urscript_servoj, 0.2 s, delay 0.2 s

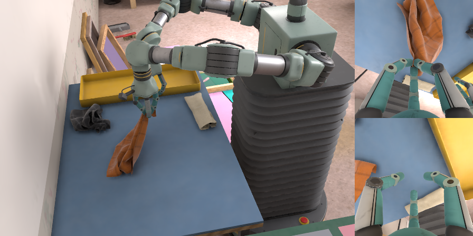R joints 104 23 -111 86 -104 90 5, 561 -122 113, 3 0 -100, -89 -45 -3, 48, tips 0 -32 146, 28 16 147, -28 16 147. L joints 113 17 -118 69 -90 95 -12, 598 123 186, -1 0 -100, 89 -46 0, 3, tips 0 8 147, 8 -6 148, -10 -5 147. Torso joints 311. Base. Camera 619 1151 961, -10 -78 -62, -98 16 -5
servoj([1.8201, 0.4100, -1.9379, 1.4929, -1.8081, 1.5646, 0.0884]) # right
rq_move(168) # right
set_thumb([0.000, -0.032, 0.146]) # right
set_index([0.028, 0.016, 0.147]) # right
set_middle([-0.028, 0.016, 0.147]) # right
servoj([1.9671, 0.2917, -2.0591, 1.1981, -1.5770, 1.6645, -0.2119]) # left
rq_move(249) # left
set_thumb([0.000, 0.008, 0.147]) # left
set_index([0.008, -0.006, 0.148]) # left
set_middle([-0.010, -0.005, 0.147]) # left
set_torso([0.311])
set_base([0.000, 0.000, 0.0000])

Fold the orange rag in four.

servoj([1.8224, 0.4247, -1.9435, 1.5077, -1.8038, 1.5709, 0.0708]) # right
rq_move(167) # right
set_thumb([0.000, -0.032, 0.147]) # right
servoj([2.0345, 0.2312, -2.0447, 1.1503, -1.5497, 1.7536, -0.2407]) # left
rq_move(239) # left
set_thumb([0.000, -0.010, 0.137]) # left
set_index([-0.014, 0.007, 0.132]) # left
set_middle([0.011, 0.006, 0.133]) # left
set_base([0.000, 0.000, -0.0001])
